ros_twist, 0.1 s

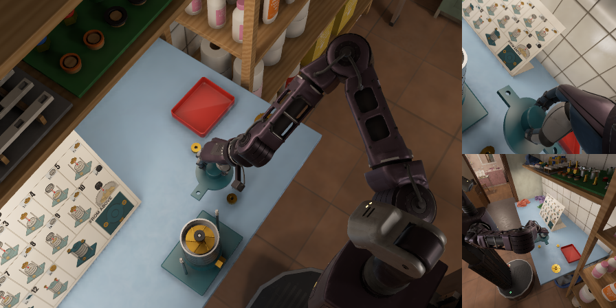R 471 -93 139, 0 0 -100, 98 21 0, 34, tips 13 14 104, 20 61 105, 5 60 105, -9 35 47, -18 35 43. Base. Camera 160 277 1305, 23 -33 -91, -81 -59 1

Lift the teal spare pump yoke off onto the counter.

twist: {linear: {x: 0.048, y: -0.098, z: -0.196}, angular: {x: 0.00, y: 0.00, z: 0.00}}
gripper: {position: 0.019}
thumb: {thumb_x: 0.000, thumb_y: 0.000, thumb_z: 0.000}
index: {index_x: 0.000, index_y: 0.000, index_z: 0.000}
middle: {middle_x: 0.000, middle_y: 0.000, middle_z: 0.000}
ring: {ring_x: 0.000, ring_y: 0.000, ring_z: 0.000}
little: {little_x: 0.000, little_y: 0.000, little_z: 0.000}
cmd_vel: {linear: {x: 0.000, y: 0.000}, angular: {z: 0.00}}
